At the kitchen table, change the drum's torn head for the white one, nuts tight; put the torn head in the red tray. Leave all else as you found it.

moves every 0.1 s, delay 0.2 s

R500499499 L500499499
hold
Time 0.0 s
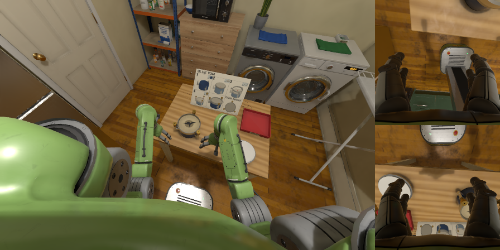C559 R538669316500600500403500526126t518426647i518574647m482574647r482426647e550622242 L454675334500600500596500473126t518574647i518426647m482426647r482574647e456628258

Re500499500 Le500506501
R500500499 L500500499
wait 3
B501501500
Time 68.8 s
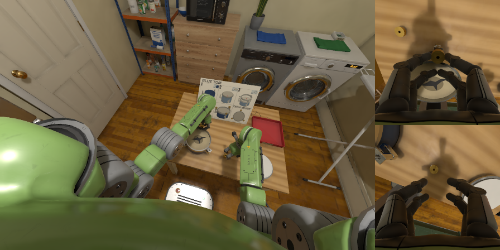C559 R569687311500600500597500522037t519473646i518527647m482526647r482473647e551617236 L525686360500600501598500479024t519521647i518480647m482492643r482508643e481609297

L494499502500536500500t500505500i500494500m500492501r500508501
L494498503500546500500t500506500i500495500m500488502r500512502
L493499504500553500500t500502499i500497499m500488502r500512502
L494500506500556500500i500499500m500491502r500509502
L496499508500556499500
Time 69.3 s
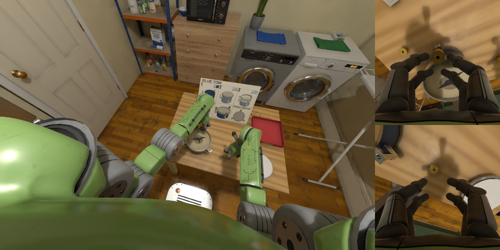C559 R569687311500600500597500522037t519473646i518527647m482526647r482473647e551617236 L522686361500600500562500421035t519526647i518475647m482481645r482519645e480612298

L498499508500556500500m500497501
L499499508500557500500
L501499507500557500500r500501500
L503499507500556500500
L505499506501557500500
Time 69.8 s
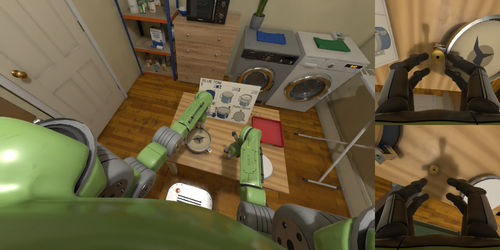C559 R569687311500600500597500522037t519473646i518527647m482526647r482473647e551617236 L522686366500600499464499407034t519525646i518475647m482475647r482524647e481613301

Re500499501 L506499505501557499500e505506506
L506500503500556499500
L507499502500556500500
L508499500501556500500
L508500498501557500500
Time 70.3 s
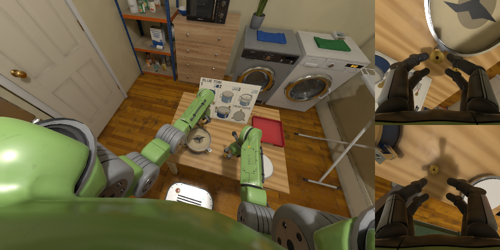C559 R569686311500600500597500522037t519473646i518527647m482526647r482473647e551616236 L525685369500600499401500484034t519525646i518475647m482475647r482525647e484614304

L508499496500557500500
L507499495500557500500
L506499493500556499500
L504499492500556499500
L503499491500557500500
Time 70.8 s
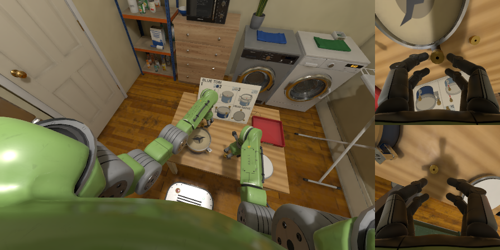C559 R569686311500600500597500522037t519473646i518527647m482526647r482473647e551616236 L529685367500600499437501577034t519525646i518475647m482475647r482525647e485616304

L501500491501557500500
L499500491501556500500
L498500491500554500500
L497499492500547500500
L496499494500537500500
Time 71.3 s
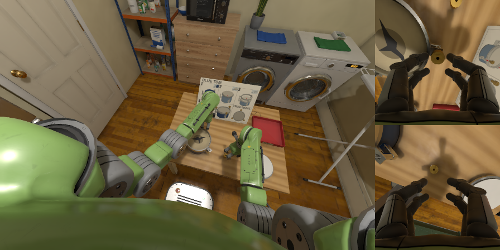C559 R569686311500600500597500522037t519473646i518527647m482526647r482473647e551616236 L530685363500600500534500594034t519525646i518475647m482475647r482525647e484620300

L498499496500521500500
hold
L499500499500501500500
hold
hold
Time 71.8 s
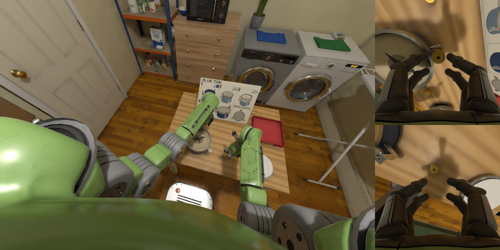C559 R569686311500600500597500522037t519473646i518527647m482526647r482473647e551616236 L529686361500600500564500577034t519525646i518475647m482475647r482525647e484622299

L500499499t500498500i500503500m500503500r500497500
L501499499500499500500t500496500i500505500m500505500r500495500
Li500505500m500505500
L500499500500499500500t500496500i500505500m500505500r500495500
Lt500496500i500505500m500505500r500495500
L499499500500496499500t500498500i500504499m500504499r500497499
L500499501500485499500t500494497i500512495m500510496r500491496
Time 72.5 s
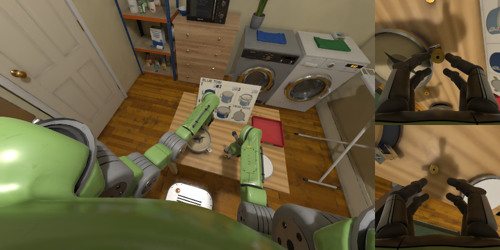C559 R569686311500600500597500522037t519473646i518527647m482526647r482473647e551616236 L529685361500600500563500577026t519521646i518479647m482481647r482519647e484621299

L501500503500472500500t500489495i500519492m500516493r500485493
L502499506500457500500t500487495i500520492m500515493r500485494
L502498508500446500500t500487496i500520493m500511496r500489496
Re500499501 L499498508500441500500e503494508
L498498508500441500500
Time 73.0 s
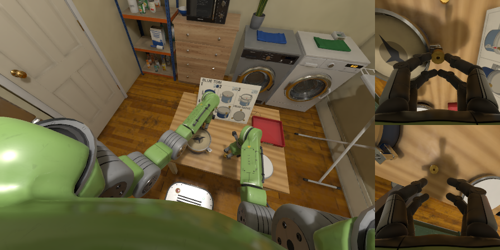C559 R569686311500600500597500522037t519473646i518527647m482526647r482473647e551616236 L530686363500600500518500598021t518519646i518482646m482494642r482507642e485619301

L496499508500441500500t500487495i500520492
L494499507500440500500
L492499505500440500500
L491499504500440500500
L490499502500440500500
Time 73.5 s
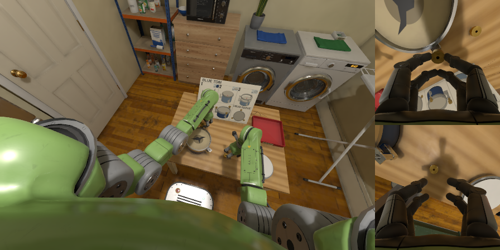C559 R569686311500600500597500522037t519473646i518527647m482526647r482473647e551616236 L529685368500600500421501562021t518519646i518482646m482495642r482507642e485615304

L490499500500440500500
L490499497499441500500
L491499496499441500500
L492499494500441500500
L493499492500440500500
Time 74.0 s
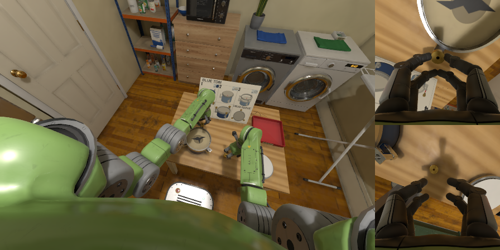C559 R569686311500600500597500522037t519473646i518527647m482526647r482473647e551615236 L524685368501600500409501458021t518519646i518482646m482495642r482507642e482613303

L495499491500440500500
L496499490499441500500
L498499490499440500500
L500499490500440500500
L503499490500441500500
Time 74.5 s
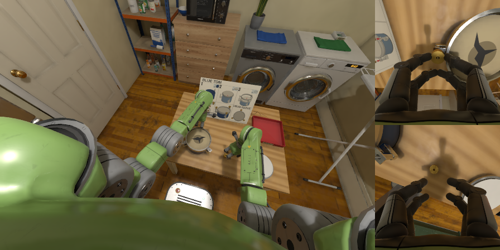C559 R569686311500600500597500522037t519473646i518527647m482526647r482473647e551615236 L521685364501600500496500400021t518519646i518482646m482495642r482507642e480610299

L504499491500441500500
L506499493499441500500
L507499494499442500500
L507499496500451500500
L505499497500462500500
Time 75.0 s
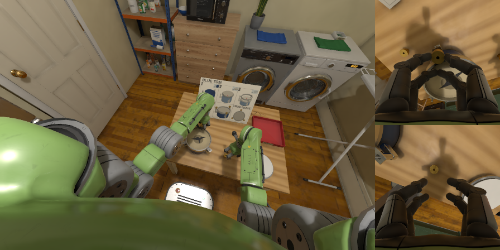C559 R569686311500600500597500522037t519473646i518527647m482526647r482473647e551616236 L524685360500600500587500450021t518519646i518482646m482495642r482507642e482606298

L503499498500479500500
L501499499500493500500
hold
hold
L499499499500501499500t500490497i499515495m500505498r500495498
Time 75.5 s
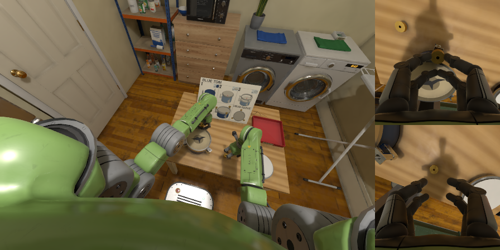C559 R569686311500600500597500522037t519473646i518527647m482526647r482473647e551615236 L526685360500600500600500494021t518519646i518482646m482495642r482507642e483604298

L499499499500503499500t500497499i500505498m500502499r500498499
L499499499500507500500t500501500i500499500m500499500r500501500
L498499499501513500500t500501500i500499500m500499500r500501500
L496499500501525500500t500502500i500499500m500498500r500502500
L494499501500536500500t500502500i500499500m500498500r500502500
